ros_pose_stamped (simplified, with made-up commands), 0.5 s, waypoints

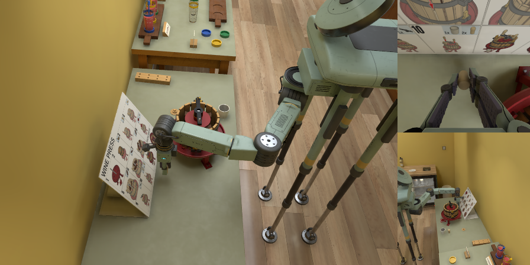R 744 270 76, 0 0 -100, 1 -100 0, 22. Base. Camera 648 1053 1180, -2 -67 -74, -100 -4 6
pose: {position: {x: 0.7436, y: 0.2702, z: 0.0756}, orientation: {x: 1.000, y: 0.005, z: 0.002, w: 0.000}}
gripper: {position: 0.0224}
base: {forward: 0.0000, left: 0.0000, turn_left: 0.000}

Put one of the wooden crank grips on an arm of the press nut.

pose: {position: {x: 0.7381, y: 0.1820, z: 0.2604}, orientation: {x: 1.000, y: 0.005, z: -0.002, w: 0.001}}
gripper: {position: 0.0011}
base: {forward: -0.0001, left: 0.0000, turn_left: 0.000}
